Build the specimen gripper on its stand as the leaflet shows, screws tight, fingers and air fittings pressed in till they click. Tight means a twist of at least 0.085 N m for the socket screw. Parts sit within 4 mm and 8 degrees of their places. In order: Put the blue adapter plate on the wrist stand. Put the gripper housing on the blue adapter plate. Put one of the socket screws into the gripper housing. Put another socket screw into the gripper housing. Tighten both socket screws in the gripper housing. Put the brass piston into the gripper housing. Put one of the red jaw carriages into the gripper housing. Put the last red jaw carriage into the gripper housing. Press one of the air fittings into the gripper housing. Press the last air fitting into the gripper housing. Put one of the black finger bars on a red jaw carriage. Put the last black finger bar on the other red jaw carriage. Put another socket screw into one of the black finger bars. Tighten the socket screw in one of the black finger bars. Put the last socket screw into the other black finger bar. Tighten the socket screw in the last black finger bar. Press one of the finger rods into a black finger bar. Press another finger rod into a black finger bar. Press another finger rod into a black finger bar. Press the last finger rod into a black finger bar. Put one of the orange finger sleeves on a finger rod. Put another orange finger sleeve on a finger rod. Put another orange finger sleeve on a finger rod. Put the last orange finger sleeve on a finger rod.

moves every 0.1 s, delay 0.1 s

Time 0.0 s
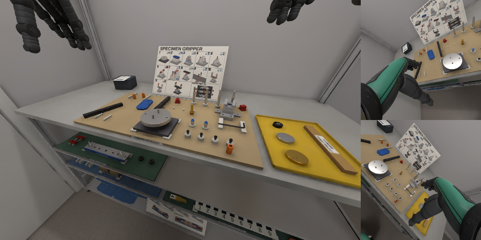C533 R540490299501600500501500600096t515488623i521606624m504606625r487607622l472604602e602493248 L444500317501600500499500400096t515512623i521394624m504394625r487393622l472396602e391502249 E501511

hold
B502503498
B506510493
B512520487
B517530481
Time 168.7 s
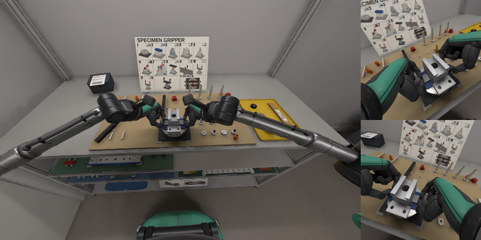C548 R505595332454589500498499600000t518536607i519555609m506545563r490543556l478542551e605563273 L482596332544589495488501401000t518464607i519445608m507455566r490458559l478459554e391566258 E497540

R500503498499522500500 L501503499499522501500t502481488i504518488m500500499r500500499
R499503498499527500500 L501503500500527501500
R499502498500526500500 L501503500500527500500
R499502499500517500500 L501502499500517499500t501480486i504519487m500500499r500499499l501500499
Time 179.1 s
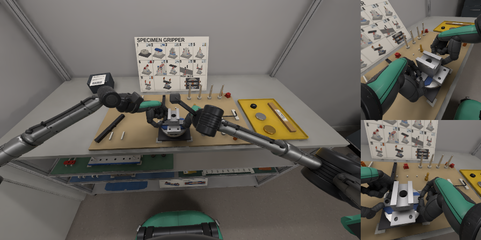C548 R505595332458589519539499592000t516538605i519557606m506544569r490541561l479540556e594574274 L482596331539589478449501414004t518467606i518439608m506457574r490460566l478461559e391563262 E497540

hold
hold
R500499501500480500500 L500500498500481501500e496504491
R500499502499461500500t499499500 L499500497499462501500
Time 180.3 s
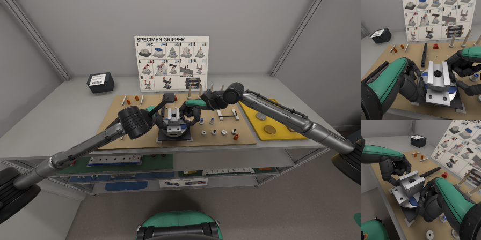C548 R505594331463589473440499580001t517535605i519558606m506544570r490541562l478540556e605562274 L482596331539590521548500412004t518467606i518439608m506457574r490460566l478461559e402577262 E497540

Rt501501501i500500502m500500505r500500504l500499503 Lt499498500i500502500
R499500501t501504501i500497502m500500504 L500500501500499500500t500495500i501505500
R498500501i500496501r500500502
R499500501t500503500i500495500 L499499501i500505500
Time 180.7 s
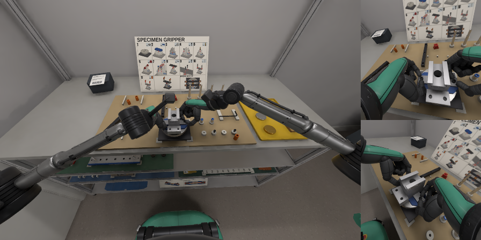C548 R504594332462589473440498580000t517536606i519559608m506543574r490540566l478539559e605562274 L482596331539590522548501412002t517465606i518441608m506457574r490460566l478461559e402577262 E497540

Rt500498500 L499499500t500504500i500505500
Rt501507495i502492495m500500499r500500499l501500499 Lt500499499i500504498m500500499
Rt502516489i503485489m500500497r500500497l501501498 Lt500499498i501503497m500500498r500500499l501500499
Rt503521486i504482486l501501497 Lt500496499i501503498r500500498l501500498
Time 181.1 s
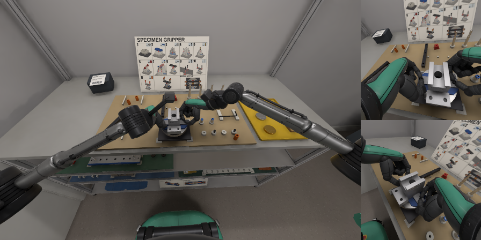C548 R504594332462589473440498580000t518536607i519555608m506543574r490540566l478539559e604562274 L482596332538590522548501413000t518465606i519445608m506457574r490460566l478461559e402577262 E497540

Rt503522485i504481485m500500497r500500497 Li501504498m500500498
Rt503523484i504479484m500500497r500500497l500500498 Lt501496499i501505498m500500498r500499498l500500498
Rt504524484m500500497r500500497l500500498 Lt501495498i501506497m500500498r500499498
R500501500t504524483i505478483m500500497r500500497l500500498 L501501500t501494497i501507496m500500497r500499498l500499498
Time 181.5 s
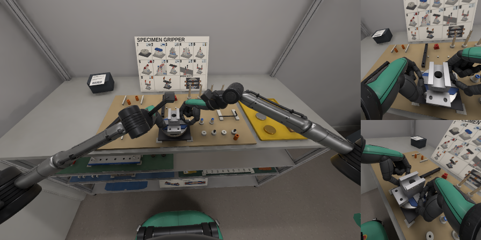C548 R504594332462589473440498580000t517536606i519556608m506544570r490540562l479540556e604562274 L482596331538590522548501413000t518464606i519445608m506457571r490460564l479460557e402577262 E497540

Rm500500497r500500497l500501498 Lr500499497l500499498
Rt504525482i505478482m500500497l500501498 Lt500493497i501508496m500499498
R500502500m500500497r500501497l500501498 Lt501492496i502509495
hold
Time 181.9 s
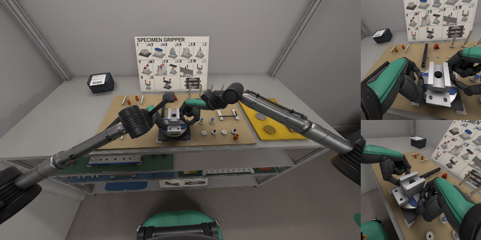C548 R504594332462589473440498580000t517536607i519556608m506544566r490540559l478541553e604562274 L482596332539590522548501413000t518464606i519445608m506456568r490458560l478459555e402577262 E497540

Rm500501498l500501498 L501502500t501491495i502510494
Rr500501499
L501501500t501490495i499511493
Lt501489495i497512493
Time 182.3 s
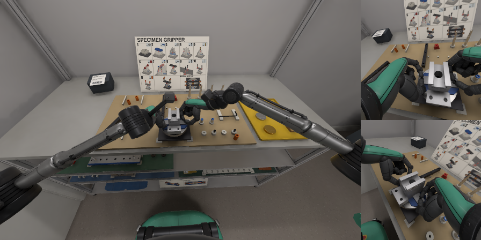C548 R504594332462589474440498580000t517536607i519556608m506544563r490541556l478542551e605562274 L482596332539590522549501413000t518463606i524445608m506456568r490458560l478459555e402577262 E497540

Rm500501499r499501499
Lt503488494i499513491
hold
Lt504487492i502514490m500500499l500500499
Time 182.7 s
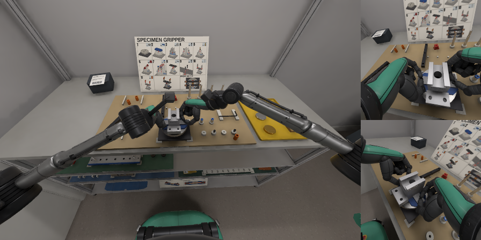C548 R504594332462589473440498580000t517536607i519556608m506545562r490543556l478542550e604562274 L482596332539590522548501413000t517463606i520444609m506456568r490458560l478459555e402577262 E497540

hold
hold
Lt503485491i503515490m500500499r500500499
hold
Lt503484490i503516489l501500499
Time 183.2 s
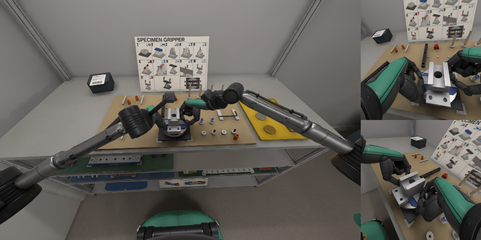C548 R504594332462589473440498580000t517536607i519556608m506546562r490543556l478542550e604562274 L482596332539590522548501412000t517463606i519445608m506456567r490458560l478459554e402577262 E497540

hold
Lt503483490i503517488m500500499r500499499
L501502500499501500500
R500502499500508499500 L501502501499509500500t503482489i503518487
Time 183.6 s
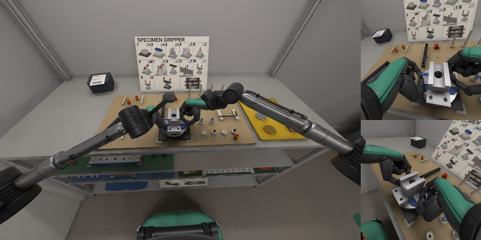C548 R504594332462589473440498580000t517536607i519556608m506546562r490543556l478542550e604562274 L482596332539590522548501413000t518463606i519445608m506456566r490458559l479459553e402577262 E497540

R501502499500518499500 L500502501500518500500e483488492
R501502499499523500500 L500502501500522500500t503481487i504519486m500500499r500500499l500499499
R501502499500523500500 L501502501500522500500
R501502499500515500500 L501501501500515500500t502479486i504520485
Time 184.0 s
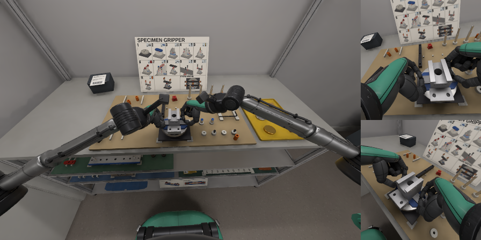C548 R504594332458589482458499591000t516536606i519556609m506546562r490543556l478542550e606562272 L482596332542590513529500404000t519464606i519445608m506456565r490458558l479459553e397573260 E497540

hold
L502501499500502500500t502478485i505521485m500499499r500500499
hold
Lt502477483i505522484l500500499
